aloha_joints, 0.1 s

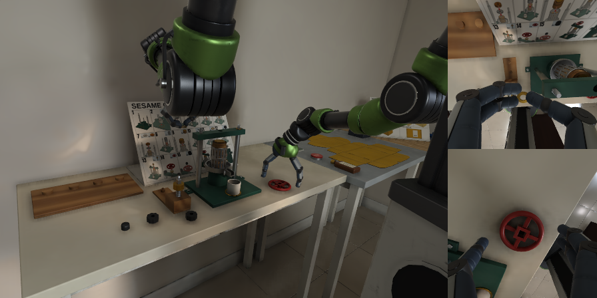R joints -3 14 62 36 -52 117, 575 -148 857, 0 0 -100, -65 -76 0, 113, tips 0 -66 146, 12 65 147, -12 65 147. L joints 8 15 92 40 -98 104, 576 220 1046, 4 0 -100, 24 -97 1, 8, tips 0 14 128, 12 -10 129, -12 -12 131. Torso joints 816. Base. Camera -209 314 1242, 91 -27 -31, -26 -96 8
[0.140, 0.263, 1.606, 0.703, -1.704, 1.811, 0.06, 0.000, 0.014, 0.128, 0.012, -0.010, 0.129, -0.012, -0.012, 0.131, -0.044, 0.236, 1.087, 0.633, -0.907, 2.036, 0.90, 0.000, -0.066, 0.146, 0.012, 0.065, 0.147, -0.012, 0.065, 0.147, 0.816, 0.000, 0.000, 0.000]

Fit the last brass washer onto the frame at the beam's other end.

[0.040, 0.313, 1.563, 0.690, -1.669, 1.921, 0.03, 0.000, 0.012, 0.127, 0.012, -0.010, 0.130, -0.012, -0.009, 0.129, -0.044, 0.236, 1.087, 0.633, -0.907, 2.036, 0.90, 0.000, -0.066, 0.145, 0.012, 0.065, 0.146, -0.012, 0.065, 0.146, 0.816, 0.000, 0.000, 0.000]
